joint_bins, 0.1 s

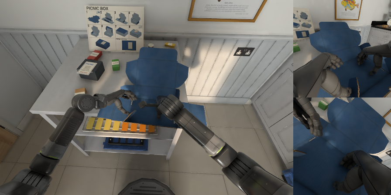R joints 27 15 -48 102 5 -81 52, 461 -37 878, 1 8 -100, 100 0 1, 50, tips 15 14 125, 21 79 125, 4 79 125, -12 80 122, -28 82 109. L joints 13 25 -17 101 63 -56 11, 457 97 925, -7 -67 -74, -96 26 -14, 71, tips 14 -4 124, 21 -90 126, 4 -90 125, -13 -90 122, -28 -91 108. Torso joints 389. Base. Head 3 51. Camera 65 5 1475, 63 3 -78, 5 -100 0

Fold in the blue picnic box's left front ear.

128 128 128 128 128 128 128 147 128 128 128 128 128 128 128 128 128 128 128 128 128 128 128 127 127 127 126 131 130 125 184 128 128 128 128 128 128 128 128 128 128 128 128 128 128 128 128 128 128 128 128 128
